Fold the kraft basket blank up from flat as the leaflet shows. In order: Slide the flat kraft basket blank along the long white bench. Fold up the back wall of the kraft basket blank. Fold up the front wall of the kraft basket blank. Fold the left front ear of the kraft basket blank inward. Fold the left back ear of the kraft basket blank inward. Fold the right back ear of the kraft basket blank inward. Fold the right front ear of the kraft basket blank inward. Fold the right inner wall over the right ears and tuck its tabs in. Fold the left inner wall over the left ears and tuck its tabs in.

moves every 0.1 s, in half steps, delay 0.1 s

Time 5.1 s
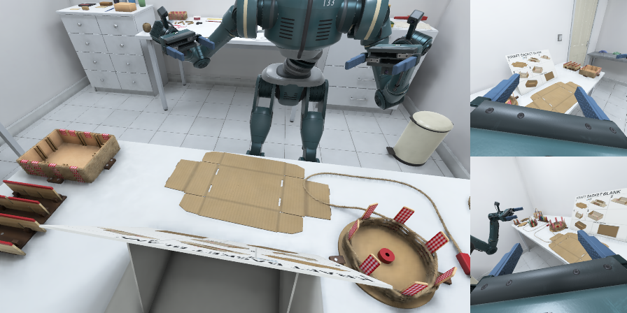C543 R467563436570507429428504431110e454601534 L579561392419508442445522581110e651616460

hold
R500494500 L500494500
R500480500e500482500 L500480500e501482498
R500468500e502466501 L500468500e500466503
R500464500e503460502 L500464500e500462507
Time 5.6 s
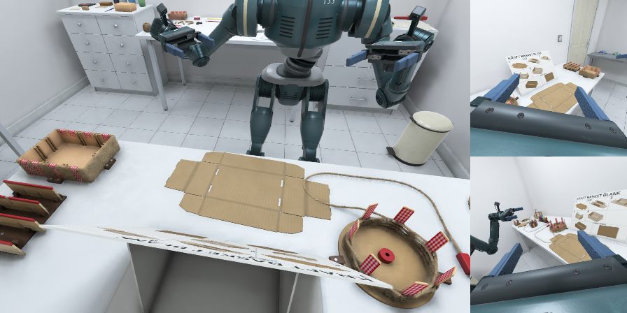C543 R467560436570507428428504431110e453600533 L579557392419507442445522581110e651614460

R500474500e502470501 L500474500e499472504
R500488500e502488501 L500488500e500486503
hold
hold
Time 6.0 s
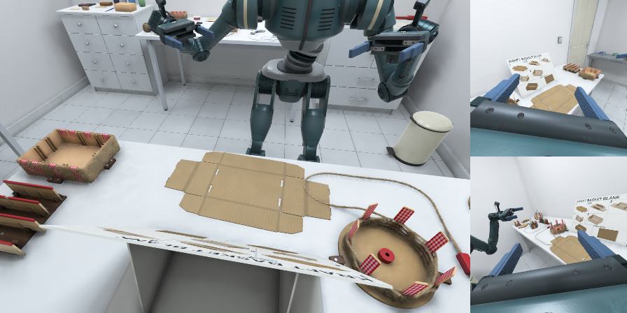C543 R467556436570507428428504431110e454594534 L579553392419508442445522581110e651608461

hold
B502497500
B507492499
B512487498
B516482497
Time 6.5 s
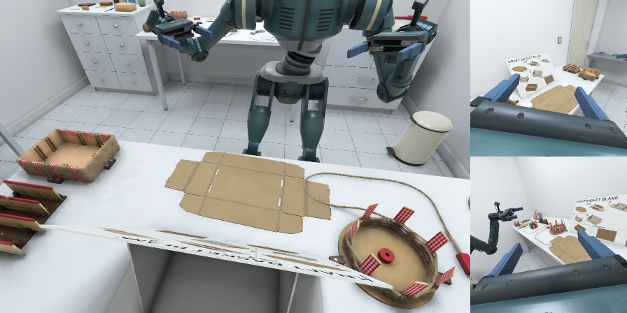C543 R465555435569507428428504431110e452594533 L576553390418507443445522581110e649608460

B519477497
B523474496
B526470495
B528467495
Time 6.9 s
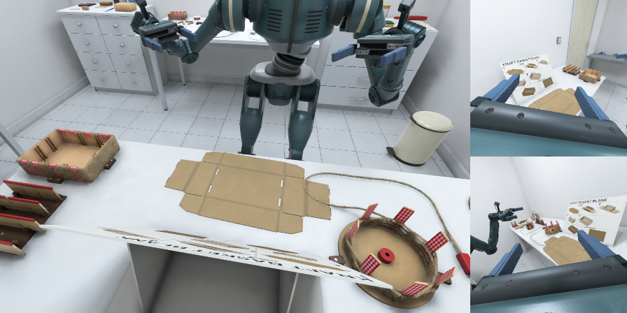C543 R452556429569507428427504432110e442594527 L563553383418507444446522581110e638608452

B529466495
B531465495
B531464495
B530464495
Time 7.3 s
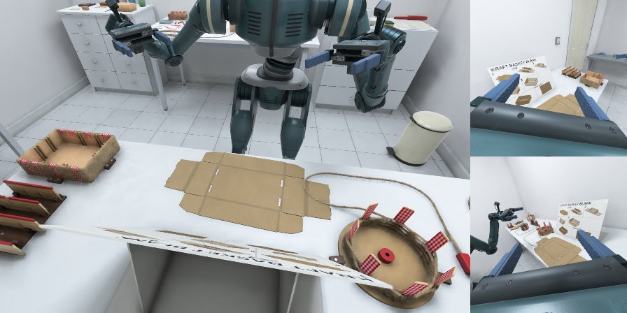C543 R433556420567507426426504433110e425594519 L543553373417508445447522582110e620608441

B529466495
B528468495
B525472496
B522475496
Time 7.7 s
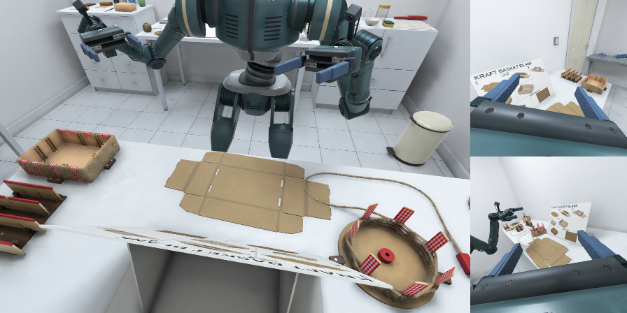C543 R414556413566507425425504434110e407594512 L524553363416508446449522583110e601608430

B518479497
B514483497
B510489498
B505494499
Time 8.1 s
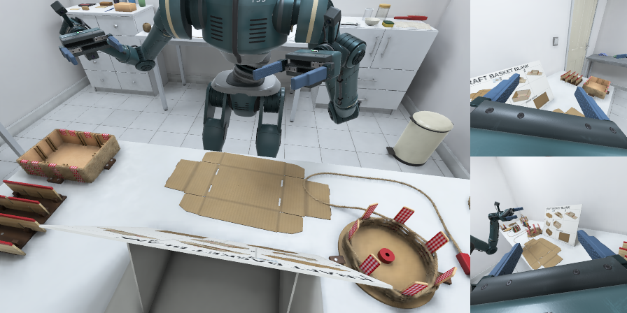C543 R403556408566507425425505435110e396594507 L513553358416508447449522583110e589608423

hold
hold
hold
hold
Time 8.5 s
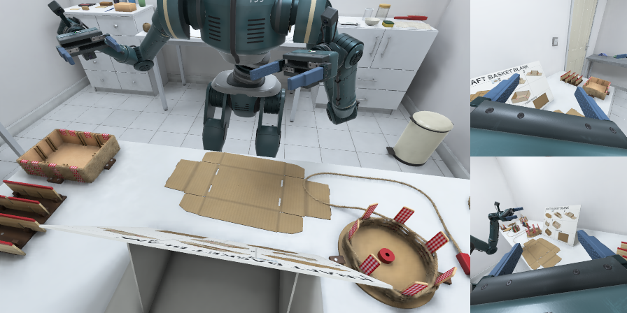C543 R403556408566507425425504435110e395594506 L512553358416508447449522583110e587608422

hold
hold
R527516465500500500489 L496526509503506492489
R553534430500500500479 L492554517508512483479
R562540419500498503500 L495564516509516479500
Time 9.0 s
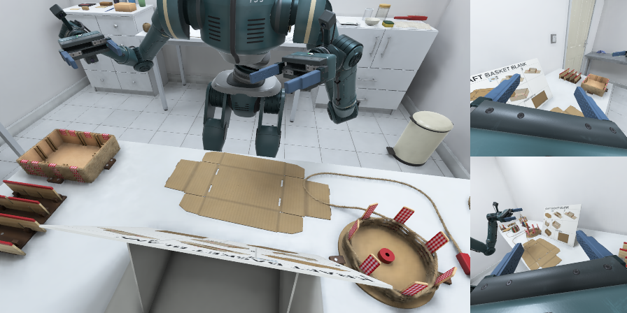C543 R406558403566507425425505435100e394594505 L511557359414512450453522585104e588608423

R562542422502496507482 L497562518509516479480
R562544422506490515500 L497564518509514479500
R562548422509486522488 L501564516507514480487
R564550423507486523500 L501562516507516480500
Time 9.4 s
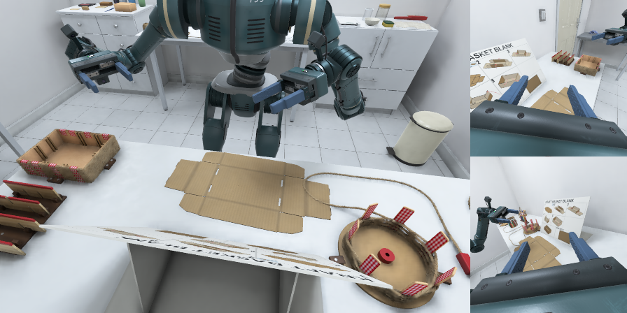C543 R420568385569515429428501430074e388592495 L510571363412529461467523591075e594605426

R561550426506486525488e478486407 L501562516509516479487
R561552426508486526500e495498398 L500562513509514479500
R561554426509486524487e511506393 L499564512509514479488
R561554426509486524500 L499562512507514480500
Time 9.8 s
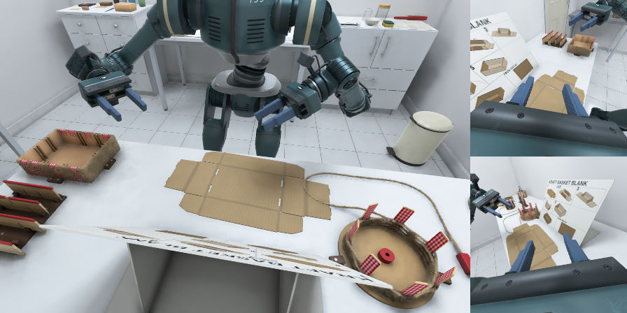C543 R434579368572532438437493423053e383589475 L510585366414544473481521596054e599603427

R560556425509486524488 L499562512507516480488e500496493
R559556426509486524500 L497562510509516479500
R559558429509484524488 L493562510509514479487
R561562431508484526500 L494562508507514480500
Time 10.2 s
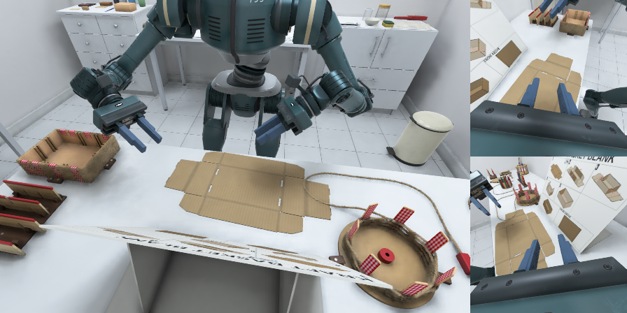C543 R447592352571549449448488416033e389590452 L510599369420558487496517598033e599602425

R559564432508486526487 L492562507507514480487
R557566432509486524500 L491560506509514479500
R555570434509486524490 L488560506509514479490
R555576441508486526500 L485558503509514482500
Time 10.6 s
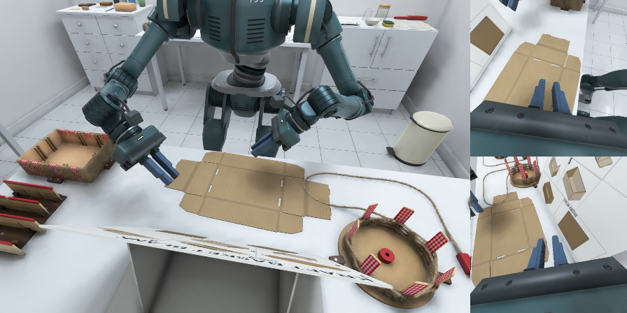C543 R459606337566565461461486409011e401587432 L508612371429571499509511599011e597601421

R552578449508486526493 L485554503509514482493
R539570462509486524500 L489544502509514479500e466504469
R524554478507486523500 L492532501507514480500
R510530490503492515500 L494516501504508488500
